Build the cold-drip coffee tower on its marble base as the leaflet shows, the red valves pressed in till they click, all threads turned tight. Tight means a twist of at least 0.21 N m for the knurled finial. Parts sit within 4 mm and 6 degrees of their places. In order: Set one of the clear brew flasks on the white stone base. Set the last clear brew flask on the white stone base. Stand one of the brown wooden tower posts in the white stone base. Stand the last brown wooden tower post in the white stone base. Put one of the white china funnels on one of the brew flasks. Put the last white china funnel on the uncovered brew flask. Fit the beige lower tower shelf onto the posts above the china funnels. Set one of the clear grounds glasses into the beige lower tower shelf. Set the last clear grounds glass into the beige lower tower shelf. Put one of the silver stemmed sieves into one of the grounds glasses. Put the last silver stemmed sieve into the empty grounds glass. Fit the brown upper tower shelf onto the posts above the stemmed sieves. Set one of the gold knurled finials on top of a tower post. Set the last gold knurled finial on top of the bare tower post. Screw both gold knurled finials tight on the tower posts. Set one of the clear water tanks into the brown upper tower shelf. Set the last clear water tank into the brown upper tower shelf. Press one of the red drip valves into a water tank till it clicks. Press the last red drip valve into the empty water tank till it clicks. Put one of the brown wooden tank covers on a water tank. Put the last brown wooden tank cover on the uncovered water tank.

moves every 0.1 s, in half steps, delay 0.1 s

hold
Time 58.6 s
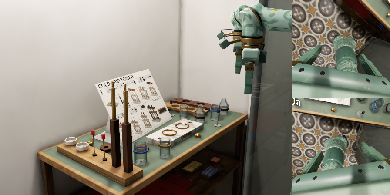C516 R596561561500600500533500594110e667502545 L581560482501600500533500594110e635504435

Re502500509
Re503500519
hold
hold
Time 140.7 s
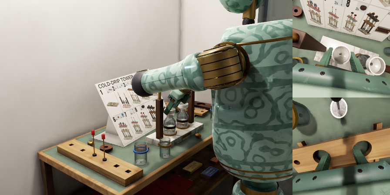C516 R551639664500600500421500562058e596567609 L524608567457586529557501582051e497558498

L501500498
R501492498 L501494498
R501482498 L501484498
R503466499 L501466498
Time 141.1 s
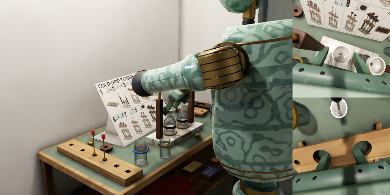C516 R551638664500600500421500562058e597567610 L524607567457586529557501582071e497558498

R504448498 L502450497
R502426494500504500500 L510442492
R495408482500508500500 L521446483498502499500
R485398471499514502500 L531466467498504496497
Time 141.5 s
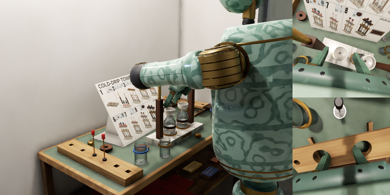C516 R551626663500600501422499563058e602565612 L525597566457586529557501582071e496552499

R477398461499522502500 L534496448496508495500
R467402452498526499500 L521522430494510494500e473514473
R457410446498530499500e490462512 L500536416494514491500e457532448
R449416438498532499500 L478542409492516490500e445542426
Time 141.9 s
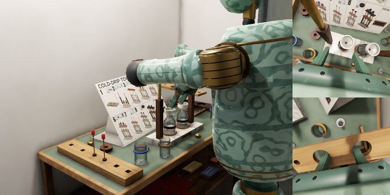C516 R544604653500600501436499577058e606557615 L530598552464588530564500577068e490551494

R445422433497536501500 L464540412492516490500e446546410
R442428431497536501500 L461538420491514492500e453544407
R438432431500538500500 L461536427491514492500e462538408
R437436428500538500500 L463536436492512495500e471534412
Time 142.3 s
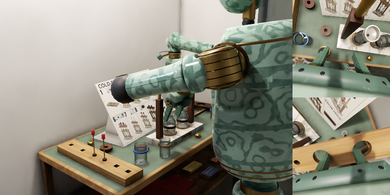C516 R534590641500600501455499589058e602551616 L523605537472592528571500570068e482558479

R438436426497538501500 L467536440492510495500e480532418
R444438428497538501500 L480532454493508496500
R449440428500538500500 L492526471
R452442431500538500500 L499516487498502499500
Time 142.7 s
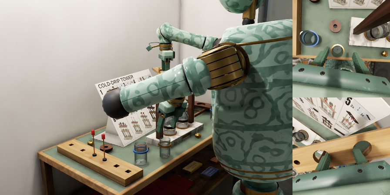C516 R522578626500600500482500598058e592542615 L517612526478594526576500565068e477565463

R458442429499538502500
R463444428499538502500 L501502498
R469446430500538500500
R478448431498538499500
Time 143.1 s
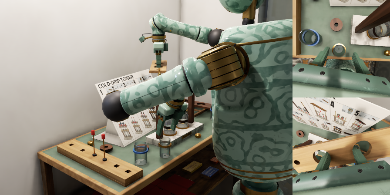C516 R513566611500600501510499599058e584531612 L517614525478594525576500565068e477566460

R487450432497538501500
R500456433499538502500
R515462433500538500500
R529470438500534500500
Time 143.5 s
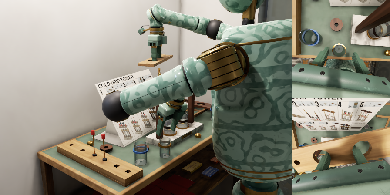C516 R511557597500600501538499592058e581521609 L517614525478594525576500565068e477566460

R540478445497530501500
R547486454497526501500e532480509
R548490460498524499500e531484508
R538496467498520499500
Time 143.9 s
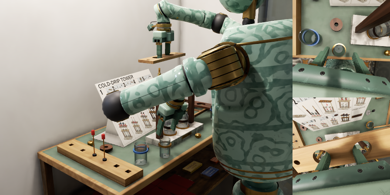C516 R520553586499600500557500582058e586513610 L517614525478594525576500565068e477566460

R524504478498514499500
R514506490500508500500
hold
hold
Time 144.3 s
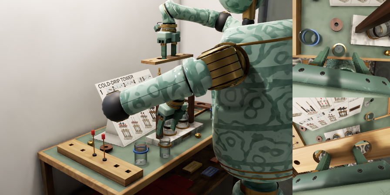C516 R524554582500600500565500576058e590512611 L517614525478594525576500565068e477567460

hold
R510498492 L498506499502502501500
R520500484 L494516498
R531500475499500497500 L495532497
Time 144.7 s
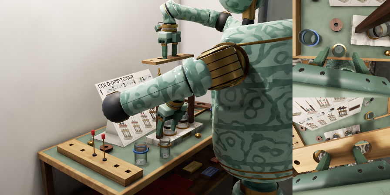C516 R525554581500600500565500576058e590512611 L517615525478594526577500564068e477567460

R539500470 L495540497
R531500475 L497536498
R520502484 L500524500
R510506492 L500514500
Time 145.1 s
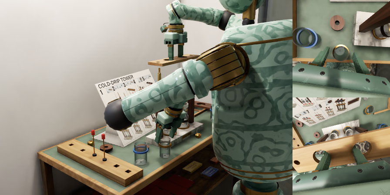C516 R532554576501600500565499576058e594510612 L516623525478594526577500564068e479572457

R505512496 L501510498
R501514498
R500514500
R501518498
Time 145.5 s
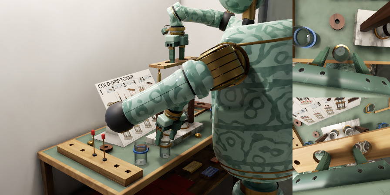C516 R533557576501600500565499576058e594512612 L516624524478594526577500564068e480573456

R501524498
R501520498
R500516500
R500512500
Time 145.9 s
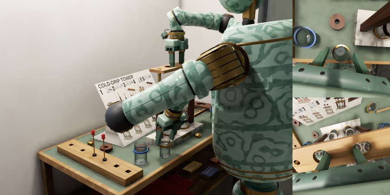C516 R533562576501600500565499576058e594514613 L516624524478594526577500564068e480573456

R503514499
R503512499
R501508498
R500504500
